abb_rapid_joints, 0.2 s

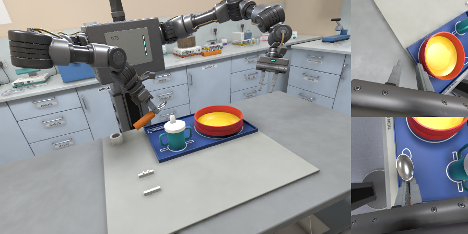R joints 98 22 -108 131 -48 -17 -74, 396 -26 109, 10 47 -88, 99 -7 7, 6. L joints 111 42 -129 72 -44 40 -101, 651 351 167, 15 -47 -87, -81 -56 16, 30. Torso joints 721. Base. Camera 1148 -320 466, -80 41 -45, 50 86 -11
T_ROB_R: MoveAbsJ [98.0,22.1,-107.6,130.9,-48.2,-17.0,-74.5], vmax, fine, tool0;
T_ROB_R: g_MoveTo 5.7;
T_ROB_L: MoveAbsJ [110.5,42.1,-128.7,71.8,-43.7,39.7,-100.7], vmax, fine, tool0;
T_ROB_L: g_MoveTo 29.7;
Set_torso [720.7];
Set_base [0.0,0.0,0.0];

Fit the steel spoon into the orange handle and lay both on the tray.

T_ROB_R: MoveAbsJ [99.8,0.7,-108.7,118.1,-62.9,-11.4,-56.5], vmax, fine, tool0;
T_ROB_R: g_MoveTo 0.3;
T_ROB_L: MoveAbsJ [110.0,42.4,-127.3,71.6,-45.1,39.3,-101.6], vmax, fine, tool0;
